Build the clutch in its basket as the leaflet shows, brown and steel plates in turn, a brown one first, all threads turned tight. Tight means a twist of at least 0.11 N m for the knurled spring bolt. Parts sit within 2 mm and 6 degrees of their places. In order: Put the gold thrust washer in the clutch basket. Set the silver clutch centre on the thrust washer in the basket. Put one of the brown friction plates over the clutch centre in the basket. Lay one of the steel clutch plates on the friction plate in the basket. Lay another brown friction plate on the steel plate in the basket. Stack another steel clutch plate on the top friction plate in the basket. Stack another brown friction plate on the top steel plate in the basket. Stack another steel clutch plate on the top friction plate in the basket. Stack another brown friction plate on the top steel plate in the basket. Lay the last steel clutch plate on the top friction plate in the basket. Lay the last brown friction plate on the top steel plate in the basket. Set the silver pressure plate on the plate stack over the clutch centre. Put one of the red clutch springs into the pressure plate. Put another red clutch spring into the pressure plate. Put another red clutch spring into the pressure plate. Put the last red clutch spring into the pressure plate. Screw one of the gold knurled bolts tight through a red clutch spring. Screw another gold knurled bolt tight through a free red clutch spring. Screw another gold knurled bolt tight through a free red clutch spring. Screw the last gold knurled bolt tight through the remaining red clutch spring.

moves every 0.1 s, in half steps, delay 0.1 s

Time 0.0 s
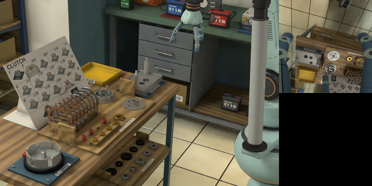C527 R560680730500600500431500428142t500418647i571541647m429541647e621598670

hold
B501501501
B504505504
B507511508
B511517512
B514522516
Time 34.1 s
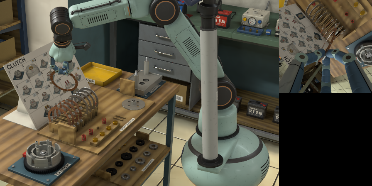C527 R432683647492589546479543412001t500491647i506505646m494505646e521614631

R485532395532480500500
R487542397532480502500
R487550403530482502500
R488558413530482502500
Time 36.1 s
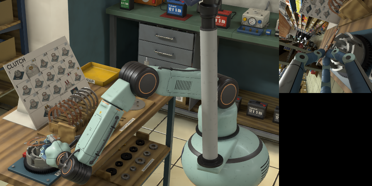C527 R425731598448519583510598484001t500491647i506505646m494505646e504658587

R502508498496498502500
R504518498494498502500
R504526498
R502528498498500500500
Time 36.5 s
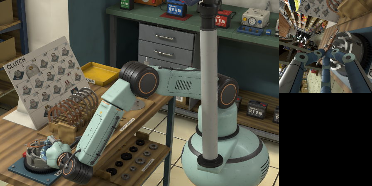C527 R425734598447521582510598481001t500491647i506505646m494505646e503658587

R500526498498498500500
R500520498t500509496i492495496m507494496
Rt500503499i497498499m502498499
Rt500499500i501500500m499501500
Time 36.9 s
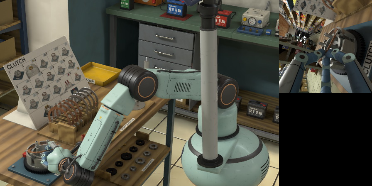C527 R425739598447522582510598480001t500491647i506505646m494505646e503661586

Rt500497500i503501500m497501500
Rt500495499i504502499m496502499
Rt500495499i504502500m495502500
Rt500497499i504501500
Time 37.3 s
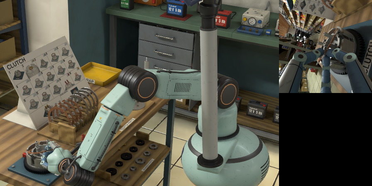C527 R425739598447522582510598480008t500486647i509507646m491507646e503661586

Rm497500501
Rt500501500
hold
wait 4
R507500488t500498500i502501500m498500500
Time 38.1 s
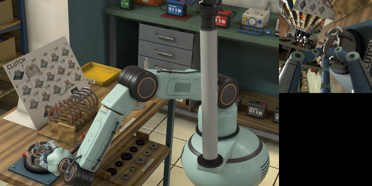C527 R425739598447522582510598480013t500485647i513507646m488508647e503661586

R513500479
R516498475
R513498479
R509498489
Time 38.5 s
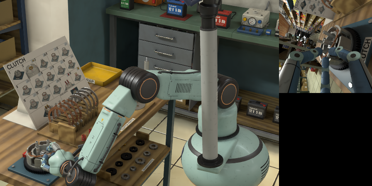C527 R428738593446522582510598480017t500483647i514508646m486508647e505661584

R502500496
hold
hold
hold
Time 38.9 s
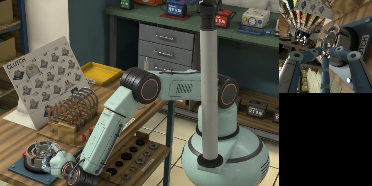C527 R429738592447522582510598480017t500483647i514508646m486508647e505661583

R500492500490502493500
R500486502483502485500
R493484512481502485500
R487488519483502487500
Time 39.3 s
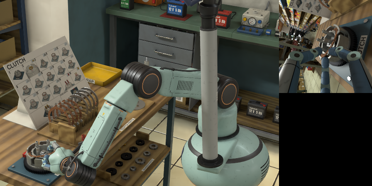C527 R428736593450533580517594471017t500483647i514508646m486508647e506655586

R484498525489500491500
R484508523
R489516513
R496516504
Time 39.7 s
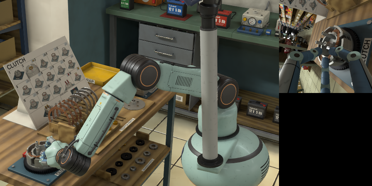C527 R425738597451539578521592466017t500483647i515508646m486508647e504653590

R502508498
R504496496
R504490494
R504490494
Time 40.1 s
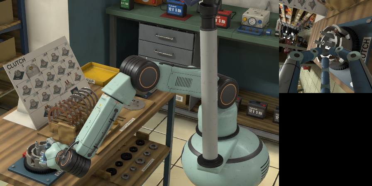C527 R426738597451539578521592467017t500483647i514508646m486508647e504653589

R502494496
hold
hold
R505494492500502500500
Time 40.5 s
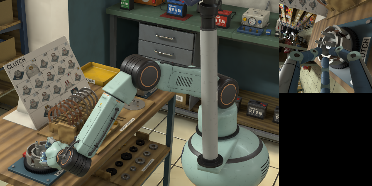C527 R426737596451539578521592467017t500483647i514508646m486508647e505652589

R511486489498502500500
R514480503490506503500
R514478527482510505500
R512476553476514506500
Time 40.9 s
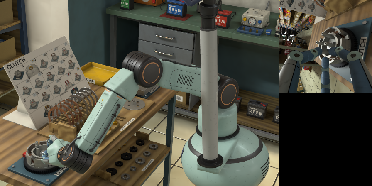C527 R429733597454544577517590459017t500483647i515508646m486508647e507647591

R515474569472516506500
R518474585472516506500
R520474596476516506500
R521474600478514506500
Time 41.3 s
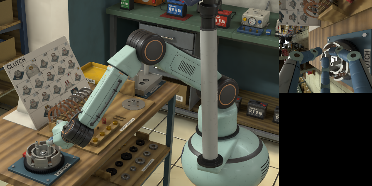C527 R433728615460557572506580441017t500483647i515508646m486508647e510632605

R521476600476514504500
R521478604476514504500
R521480602478514504500
R523480602478514506500
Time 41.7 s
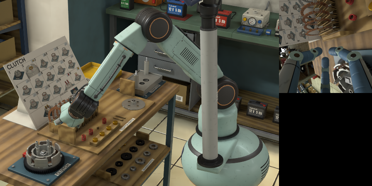C527 R438724637464567565497568427017t500483647i515508646m486508647e516619622

R523480602478514506500
R521480602476514506500
R521482600476514506500
R522484596474516506500
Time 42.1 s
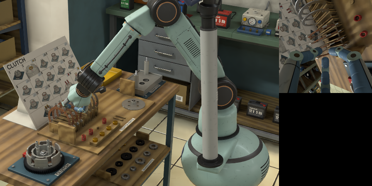C527 R442720659466576555485553417017t500483647i515508646m486508647e525611636

R520488590472516506500
R517490577472516506500
R515494567472518506500
R513496551469518508500
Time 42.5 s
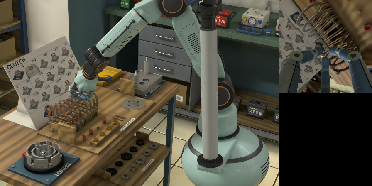C527 R446718676469585541471533410017t500483647i515508646m486508647e532607645

R509500539469516508500
R506502526471516508500
R503504518472516506500
R501504512474514506500
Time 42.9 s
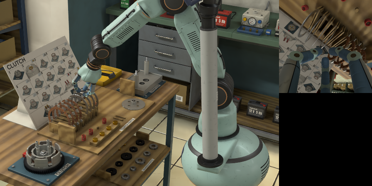C527 R448718682468591526458511410017t500483647i515508646m486508647e535607650

R502504506478512506500
R502502502
R500500500496502502500
hold
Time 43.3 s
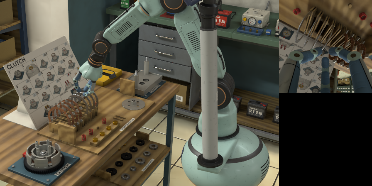C527 R448719683466592518453500412017t500483647i515508646m486508647e535607652

hold
R498512502
R494522504498500498500
R490530505
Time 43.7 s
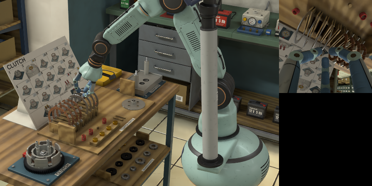C527 R447721683466593518453500412017t500483647i515508646m486508647e533608652

R488532505
R490528503
R492522503
R496512502
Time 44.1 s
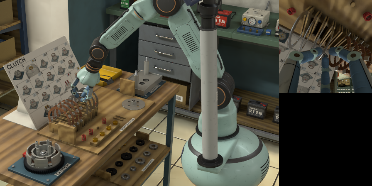C527 R445727684467593517453500412017t500483647i515508646m486508647e529611654

hold
hold
Rt500506500i496498500m504498500
hold
Rt500506500i496498500m505498500
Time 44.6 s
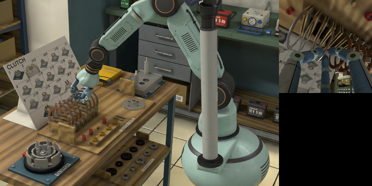C527 R445727684467593518453500412011t500488647i512507646m488507647e528611654

Rt500506500i496498500m505498500
Rt500506500i496498500m505497500
Rt500500499i496497500m505497499
Rt500503498i499499499m502498498
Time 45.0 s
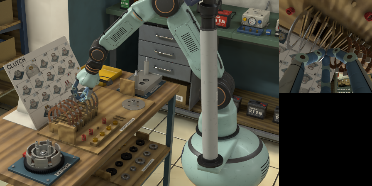C527 R445727684467593518453500412004t500490648i509506647m492506648e528611654

Rt500507496i496497497m505496496
Rt500511495i493495495m508494495
Rt500512495i491493494m510493494
Rm509492494
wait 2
R500482500
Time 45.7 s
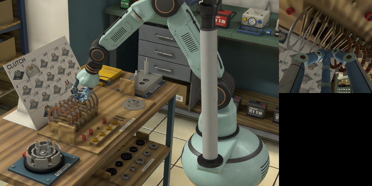C527 R445728684467593518453500412000t500492647i507505646m494505646e528611654

R500462500
R502444496502500500500
R505432488506498500500
R510424471514494499500m507491494
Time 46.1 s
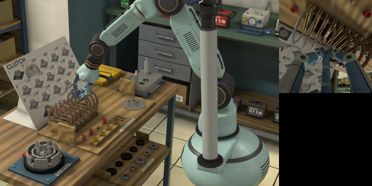C527 R445719684467592519453501412000t500492647i507505646m494505646e534607651

R517424449524490496500
R517428429530486494500
R512434415534484496500i491494494m509493494
R503452404534486496500
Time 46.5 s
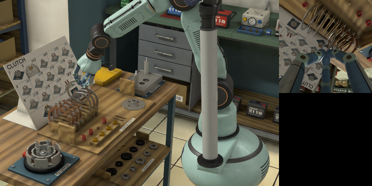C527 R448702671467588533462519410000t500492647i507505646m494505646e545601643

R495472397532486496500
R485490391532484496500
R482502386532484496500
R477512390530486496500
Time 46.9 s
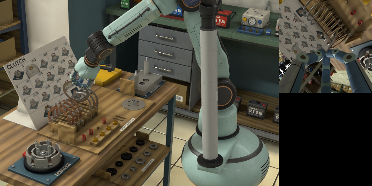C527 R447697649464579550473542413000t500492647i507505645m494505646e541603635

R473520392530486496500
R469530396530486496500
R469538398532484496500
R468544404534484496500
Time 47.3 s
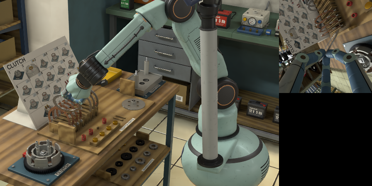C527 R441701627460567563483562423000t500492647i507505645m494505646e527612620

R468546414534484496500
R469548424532484496500
R472550436532484496500
R473552448534484496500
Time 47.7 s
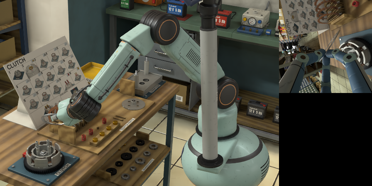C527 R434711609454551573494580440000t500492647i507505645m494505646e516627603

R477552458534484496500
R480550469534482496500
R483548479534482498500
R487548485534482496500
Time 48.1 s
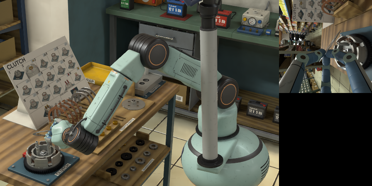C527 R429722601446533578503593463000t500492647i506505645m494505646e509642593

R491546491532484496500
R494538496528486498500
R496530498522490499500
R498518500514494499500
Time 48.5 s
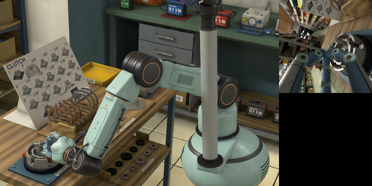C527 R427730599438517577508599485000t500492648i506505645m494505646e505653588

hold
hold
hold
R500510502506496504500
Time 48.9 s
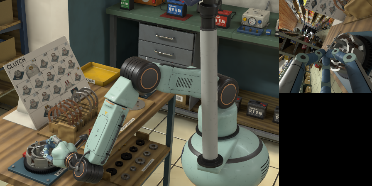C527 R426732599437514577509599489000t500492648i506505645m494505646e505654588

R500518502509494509500
R500524502510494507500
R502528502508496505500
R502526500
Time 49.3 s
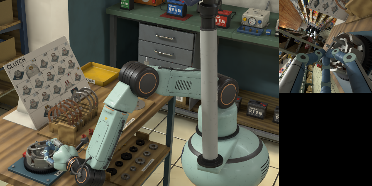C527 R426735599434507575505600495000t500492648i506505645m494505646e503660587

R502522498i492494495
R500512498t500506496i495496497m505495496
R500504500t500499498i502500500m498499499
Rt500495499i506503501m493503501
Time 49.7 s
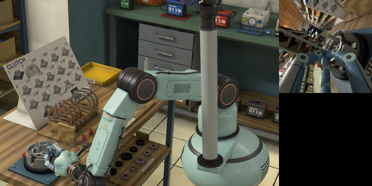C527 R427739599434505575504600496000t500490648i507504645m494504646e502662586

Rt500495499m493503501
Rt500496499i507505502m493504501
Ri506505502m494504501
Rt500499500i505505502
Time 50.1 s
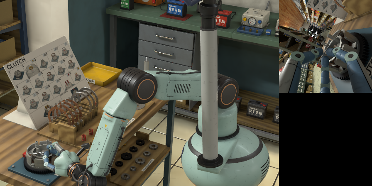C527 R427739599434506575504600496012t500485646i512505646m487506646e502662586

Rt500501500i504505502m497503501
Ri503505502m499502501
hold
Ri501505501m500502501
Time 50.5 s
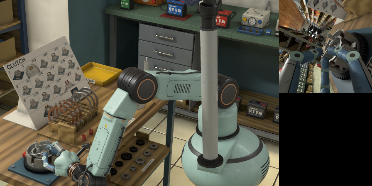C527 R427739599434506575504600496016t500485646i515507647m485508647e502662586

Rm501502501
hold
Ri500505501
Rm502501500
Ri499505501
R500504500t500498501i500506501m501502500
R509502491
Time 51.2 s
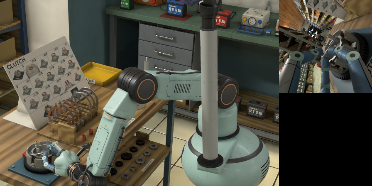C527 R427739599434506575504600496016t500485646i515507647m486508647e502662586

R517500483498500500500t500499500i500506500
R517490487492504499500m500502499
R514478499486508499500m500499499
R509468519478514499500i500497500
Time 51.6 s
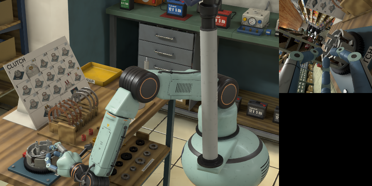C527 R430737597436510576504599491019t500484646i515513647m486510647e505658585

R504462536470518496500i500496499
R500460552468520496500
R500462566468520496500
R501464576468520496500i500499500
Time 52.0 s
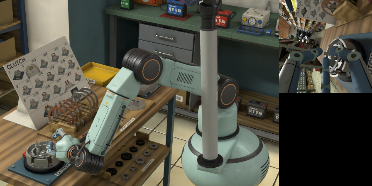C527 R431729608447529580504595468017t500484646i514509646m486509647e506644594

R502466586468520496500
R502468592468520496500
R502470594468518496500
R502472594468518496500
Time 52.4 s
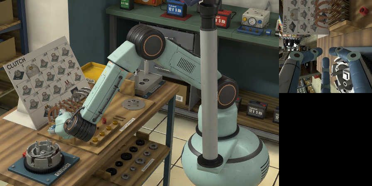C527 R432723627460549577500584446017t500484646i515508646m486509647e510630610

R503472598466520496500
R504478594468520494500
R502480590468520494500
R502482586468520496500
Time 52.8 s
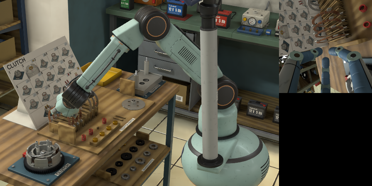C527 R433719647473568568494569428017t500484646i515508646m486509647e514621626

R502484582468520498500
R501488572468518496500
R502490564468518496500
R502492556468520496500
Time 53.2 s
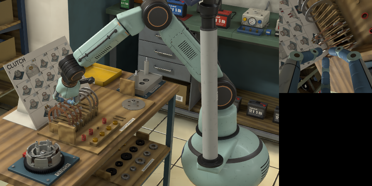C527 R433716663483583553483550415017t500484646i515508646m486509647e517617637

R503496550468520496500
R499498542468518496500
R500498534468518496500
R500500528468518496500
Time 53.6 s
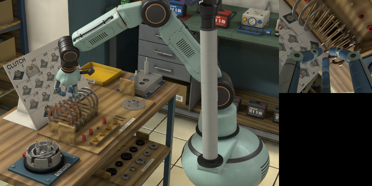C527 R434716671492594533472530409017t500484646i515508646m486509647e517618645

R501502522468518496500
R501504516468520496500
R499506512468520496500
R499504510472516496500
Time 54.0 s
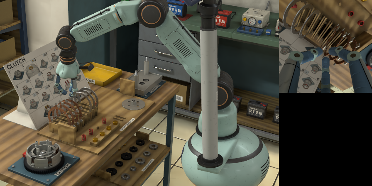C527 R434716675499599511459510409017t500484646i515508646m486509647e514621652

R500504506478512499500
R500502502486508499500
hold
R500500500
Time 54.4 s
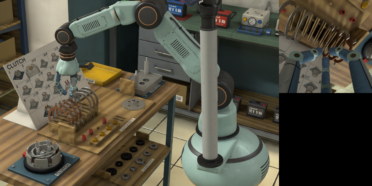C527 R434717675500600500453500412017t500484646i515508646m486509647e513623655

hold
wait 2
R499500488508494501500m500499500
R500498474516488503500t500504499i495497498m505497498
R499496460524484504500t500500501i499500500m500499500
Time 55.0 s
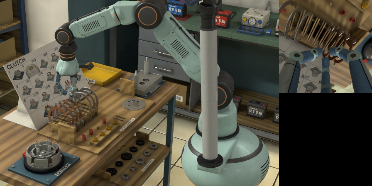C527 R434717674500600504456503410016t500484646i514508646m486508646e514622653

R500498448530480504500t500500501
R498502436532478504500t500499500i501501501m498501501
R499502426530478504500
R498508414530480504500
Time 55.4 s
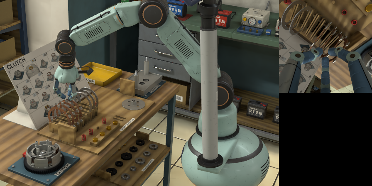C527 R434717662494597524469521407015t500485647i513508646m486508646e516618642

R499512404532480504500
R499516398532478504500
R497518396530478504500
R497520396530478504500
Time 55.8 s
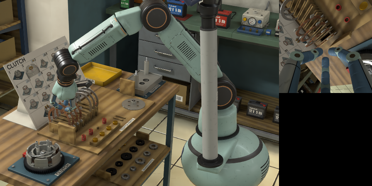C527 R433719642486588544483542411015t500485646i513508647m486508647e515620628

R499522400530478504500
R499524402530478504500
R498524408530478504500
R500526416532478504500
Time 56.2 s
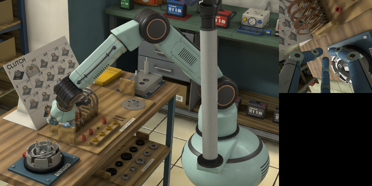C527 R432724620475576560496561421015t500485646i513508647m486508647e512626613

R499528424532478504500
R498526434530478504500
R500526442530478504500
R501526452530478506500
